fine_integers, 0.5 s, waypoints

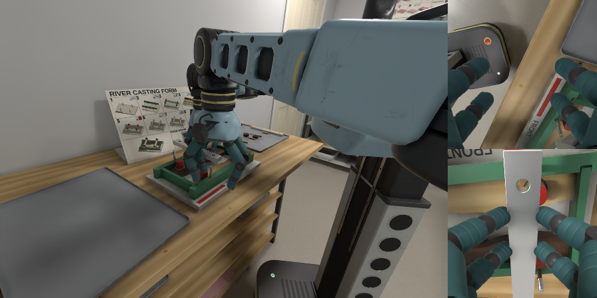R 464 17 123, 0 0 -100, 59 80 0, 19, tips 19 -17 130, 19 18 130, -19 18 131, -19 -17 130. L 394 239 171, 0 0 -100, 98 -22 0, 56, tips 19 36 131, 19 -36 131, -19 -36 131, -19 36 131. Base. Camera 351 587 376, 8 -92 -39, -99 -10 4
46440,1677,12306,-9832,-29810,65,1870,1892,-1672,12955,1857,1818,13038,-1857,1808,13057,-1857,-1690,13016,39381,23895,17089,-24529,-19613,20,5552,1852,3554,13072,1857,-3618,13070,-1857,-3599,13083,-1857,3561,13076,0,0,0

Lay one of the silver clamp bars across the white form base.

47064,3341,12290,-8444,-30320,-109,370,1882,1186,11401,1857,-2566,9824,-1857,-2679,9756,-1857,2556,9873,39360,23842,17114,-24525,-19610,27,5621,1852,3559,13068,1857,-3653,13073,-1857,-3633,13085,-1857,3594,13078,11,-8,3
